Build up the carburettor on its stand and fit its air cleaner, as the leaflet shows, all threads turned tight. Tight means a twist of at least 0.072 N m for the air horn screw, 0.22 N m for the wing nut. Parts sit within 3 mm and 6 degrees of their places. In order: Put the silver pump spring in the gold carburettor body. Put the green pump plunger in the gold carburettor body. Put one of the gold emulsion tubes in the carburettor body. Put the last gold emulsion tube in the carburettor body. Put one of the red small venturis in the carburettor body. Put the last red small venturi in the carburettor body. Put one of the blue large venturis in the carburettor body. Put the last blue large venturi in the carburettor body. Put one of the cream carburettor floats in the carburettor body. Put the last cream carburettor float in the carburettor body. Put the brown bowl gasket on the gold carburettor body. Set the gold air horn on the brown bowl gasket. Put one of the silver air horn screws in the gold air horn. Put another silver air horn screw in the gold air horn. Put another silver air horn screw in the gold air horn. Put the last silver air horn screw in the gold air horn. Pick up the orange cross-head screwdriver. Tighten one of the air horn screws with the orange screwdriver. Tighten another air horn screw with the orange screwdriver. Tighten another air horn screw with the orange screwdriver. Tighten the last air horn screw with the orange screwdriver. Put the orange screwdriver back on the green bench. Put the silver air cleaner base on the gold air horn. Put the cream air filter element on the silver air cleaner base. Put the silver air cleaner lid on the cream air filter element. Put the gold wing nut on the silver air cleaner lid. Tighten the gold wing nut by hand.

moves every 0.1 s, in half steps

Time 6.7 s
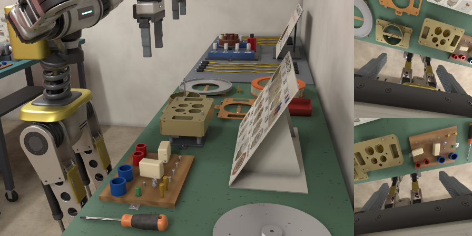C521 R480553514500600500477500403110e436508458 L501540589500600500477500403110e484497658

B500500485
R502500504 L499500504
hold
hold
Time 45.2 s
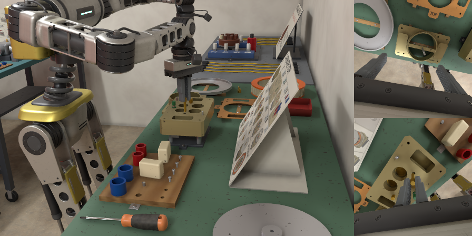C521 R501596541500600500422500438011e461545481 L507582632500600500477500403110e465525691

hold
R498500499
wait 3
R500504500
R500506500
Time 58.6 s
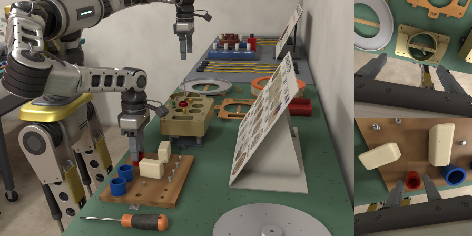C521 R467623500500600500477500403043e419548450 L507582632500600500477500403110e465525691

hold
hold
R500500500500500500495
hold
R500500500500500500495
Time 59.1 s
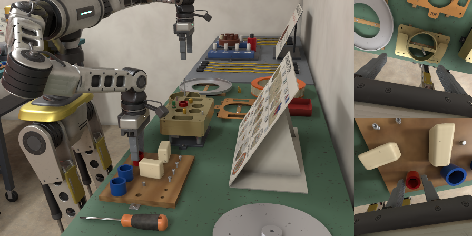C521 R467623500500600500476500403038e419548450 L507582632500600500477500403110e465525691

hold
R500500500500500500495
hold
R500498500500500500495
hold
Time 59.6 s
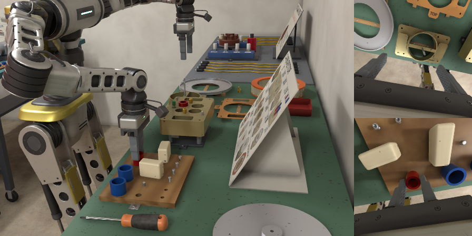C521 R467622500500600500477500403031e419548450 L507582632500600500477500403110e465525691

hold
hold
R500474500
R502446501
R510426513
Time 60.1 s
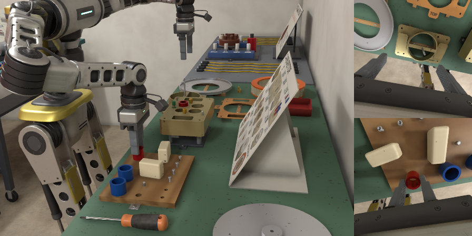C521 R467617500500600500476500403031e419546449 L507582632500600500477500403110e465525691

R520420532500500500500
R535434555
R547454572e589494537
R553464580e596496547
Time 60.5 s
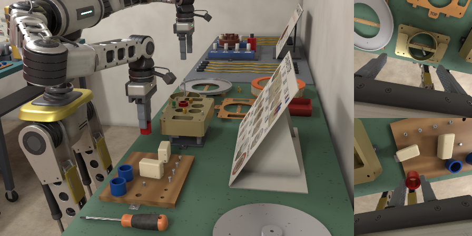C521 R474602512500600500476500403031e431543454 L507582632500600500477500403110e465525691

R553464580e591494554
R553464580e584490559
R553464580
R553464580
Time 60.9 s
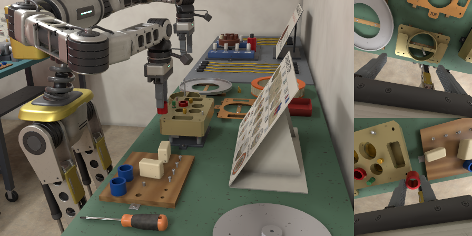C521 R486594530500600500476500403031e451541467 L507582632501600500477500403110e465525691

R552466579
R548474573
R542488563
R527516540
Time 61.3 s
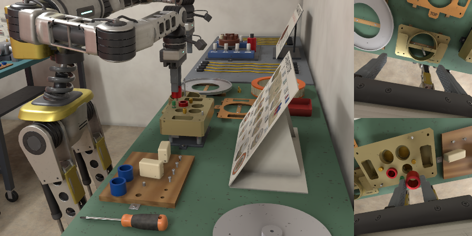C521 R496589546499600500476500403031e463539482 L507582632500600500477500403110e465525691

R512542517
R502550504
R500544500
R498526499
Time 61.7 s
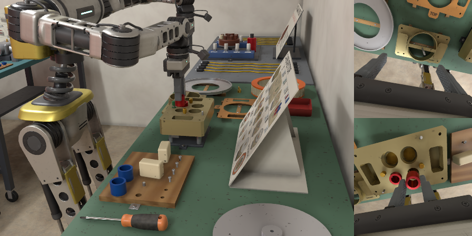C521 R498598548500600500476500403031e463544485 L507582632500600500477500403110e465525691

R498510499
hold
hold
hold
R500502500
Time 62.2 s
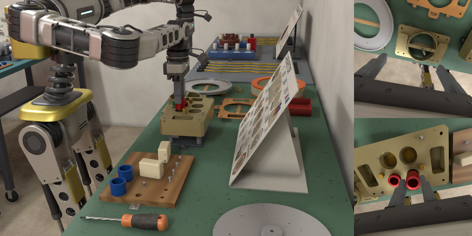C521 R497600548500600500476500403031e463544485 L507582632500600500477500403110e465525691

R500504500
R500508500
R500510500
R500512500
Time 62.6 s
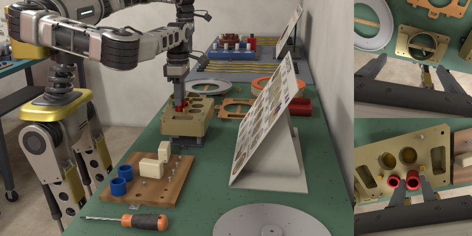C521 R497601548500600500476500403031e463545485 L507582632500600500477500403110e465525691

R500512500
R500510500
R500510500
R500512500
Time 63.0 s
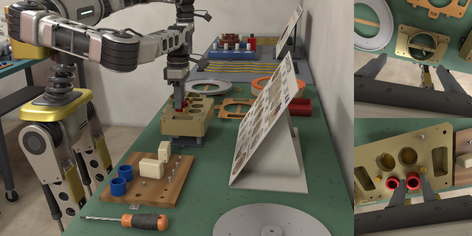C521 R497604548500600500476500403031e463546485 L507582632500600500477500403110e465525691

R500512500
R500510500
R500506500
hold
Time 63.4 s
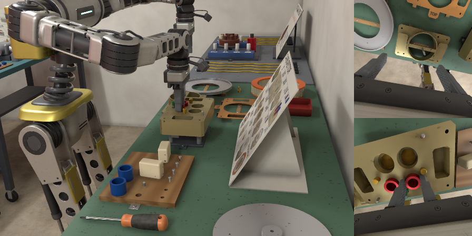C521 R497606548500600500476500403031e463547485 L507582632500600500477500403110e465525691

hold
R500500500500500500510
R500500500500500500506
hold
hold
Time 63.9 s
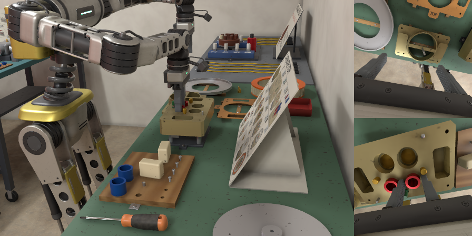C521 R497606548500600500476500403037e463547485 L507582632500600500477500403110e465525691

R500494500
R500472500
R496454492500500500503
R482462465
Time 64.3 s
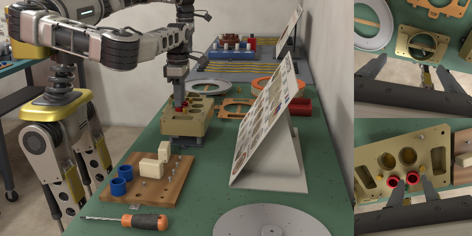C521 R497600548500600500476500403037e463545484 L507582632500600500477500403110e465525691

R465480438500500500504
R455502422
R452516417500500500506
R452522417
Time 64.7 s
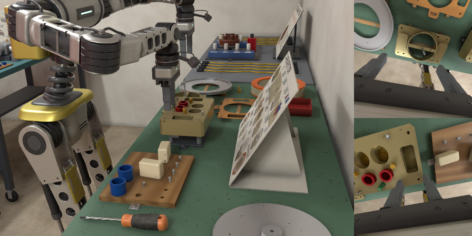C521 R488600531501600500476500403043e452544469 L507582632500600500477500403110e465525691

R453522415
R452522414
R450522415499500502504
R452522417
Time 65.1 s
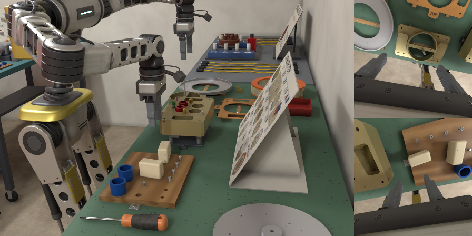C521 R478604512500600500476500403047e434544455 L507582632500600500477500403110e465525691

R453522415
R453522415
R450522415500500500505
R452520417
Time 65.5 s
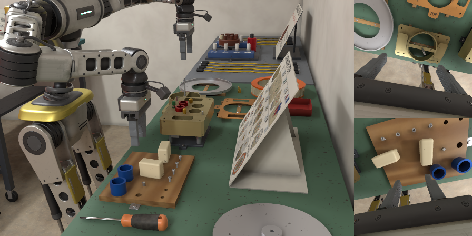C521 R467609493500600500476500403052e413541447 L507582632500600500477500403110e465525691

R455522422
R469526443
R481526466
R494514485
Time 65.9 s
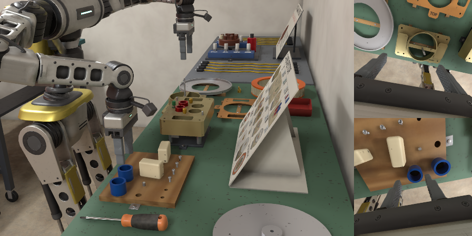C521 R460615481500600500477500403052e401539445 L507582632500600500477500403110e465525691

R498504496
hold
hold
R500514500
R502530501
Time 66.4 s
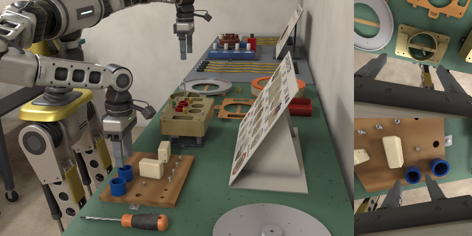C521 R460616480500600500476500403052e400540445 L507582632500600500477500403110e465525691

R502534501
R500530500
R500518500
R500506500
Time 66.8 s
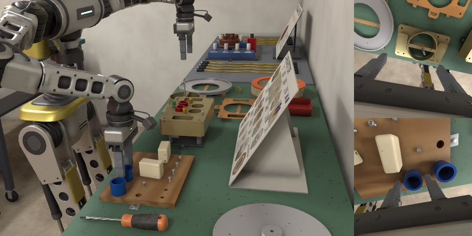C521 R460623480500600500476500403052e402542446 L507582632500600500477500403110e465525691

hold
R500500500500502500495
hold
R500500500500500500495
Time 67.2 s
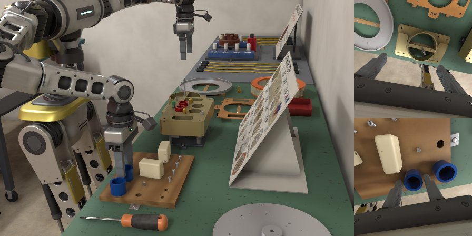C521 R460623480500600500476500403047e402542446 L507582632500600500477500403110e465525691

hold
R500500500500500500495
hold
R500500500500500500495
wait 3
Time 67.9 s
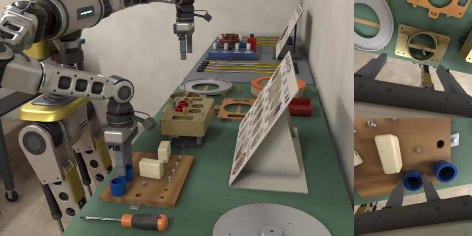C521 R460623480500600500476500403039e402542446 L507582632500600500477500403110e465525691

R500472500
R502442501
R509424515
R520420529
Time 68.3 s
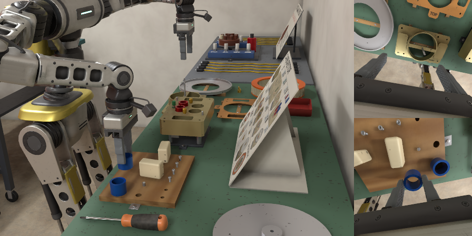C521 R461612481500600500476500403039e401539445 L507582632500600500477500403110e465525691

R538440552e559494504
R553464574
R559476582
R558478584
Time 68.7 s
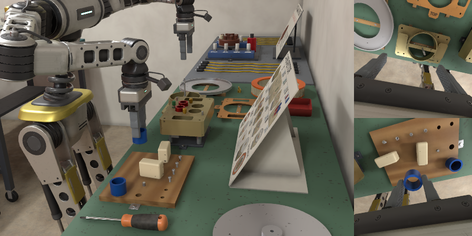C521 R471602496500600500476500403039e418540448 L507582632500600500477500403110e465525691

R556478583
R558478584
R558478584
R558478584
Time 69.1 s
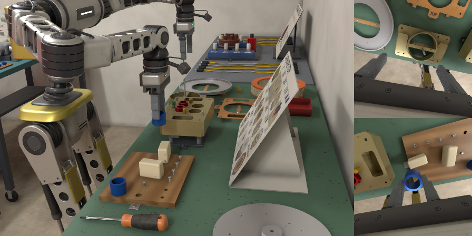C521 R484597515500600500476500403039e440541458 L507582632500600500477500403110e465525691

R558478581
R558478581
R558478584
R558480584
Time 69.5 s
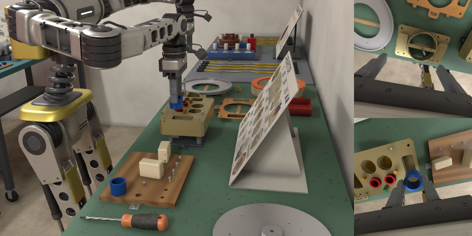C521 R496592533500600500476500403039e457540473 L507582632500600500477500403110e465525691

R556478583
R556480580
R553488574
R546500564
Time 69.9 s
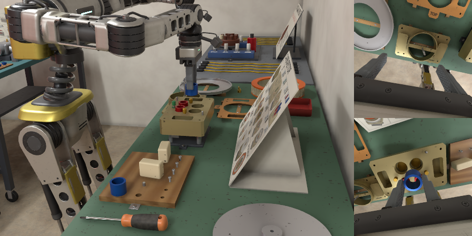C521 R508588551499600500476500403039e468538492 L507582632500600500477500403110e465525691

R530524540
R513546516
R503552503
R500544500
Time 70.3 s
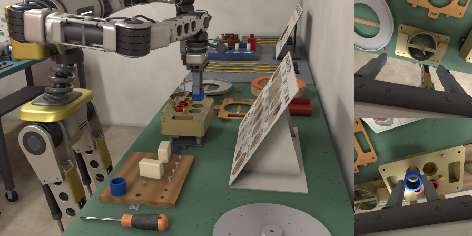C521 R512596557500600500476500403039e470541499 L507582632500600500476500403110e465525691

R498526499
hold
R500500500
hold
hold
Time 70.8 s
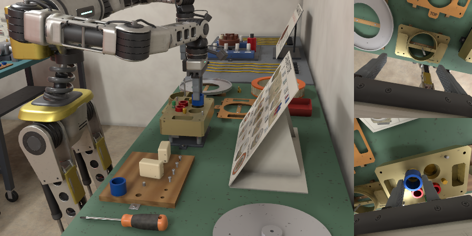C521 R512600557500600500476500403039e469543499 L507582632500600500477500403110e465525691

R500502500
R499506502
R499508502
R500510500
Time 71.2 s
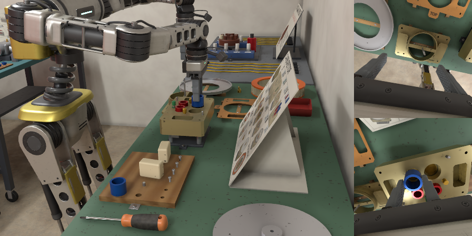C521 R512601557500600500476500403039e469544499 L507582632500600500477500403110e465525691

R500512500
R500512500
R500510500
R500510500
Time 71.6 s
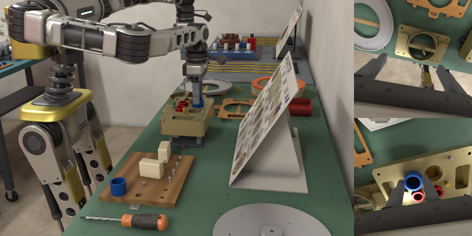C521 R512604557500600500476500403039e469545499 L507582632500600500477500403110e465525691

R500512500
R500512500
R500510500
R500506500
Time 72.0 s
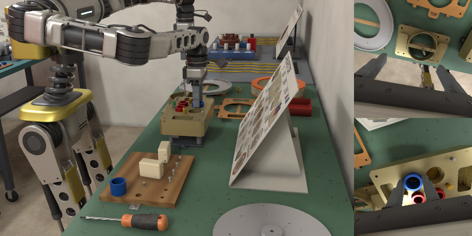C521 R512606557500600500476500403039e469546500 L507582632500600500477500403110e465525691

hold
hold
R500500500500500500510
R500500500500500500507
hold
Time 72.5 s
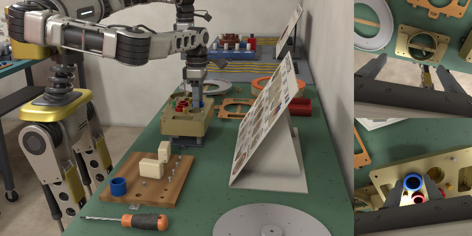C521 R512606557500600500476500403046e469546500 L507582632500600500477500403110e465525691

hold
R500494500
R500468500
R495446493
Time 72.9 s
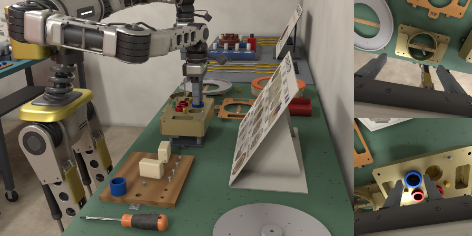C521 R512601557500600500476500403046e469545499 L507582632500600500477500403110e465525691

R478454464
R461474434
R450496415
R446510412
